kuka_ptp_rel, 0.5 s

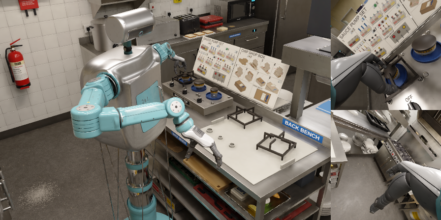R joints 106 63 -104 115 -115 65 -121, 491 -283 319, 0 0 -100, 100 0 0, 96, tips 15 -12 123, 21 106 124, 4 106 125. L joints -48 43 102 43 68 -65 -46, -114 826 169, 4 3 -100, -52 -85 -4, 40, tips 15 -9 124, 15 -85 126, 6 -43 74. Torso joints 492. Base. Camera 817 -1127 1006, -43 77 -47, 89 46 -5

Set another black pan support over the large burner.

R: PTP_REL {A1 0.03, A2 0.06, A3 0.01, A4 0.10, A5 -0.02, A6 0.03, A7 0.03}
L: PTP_REL {A1 5.46, A2 -5.58, A3 -13.44, A4 29.75, A5 -12.29, A6 -3.39, A7 28.35}
L: GRIP(42.3)
L: SET_thumb({thumb_x 0.1, thumb_y 2.9, thumb_z 0.0})
L: SET_index({index_x -0.1, index_y -1.0, index_z -0.5})
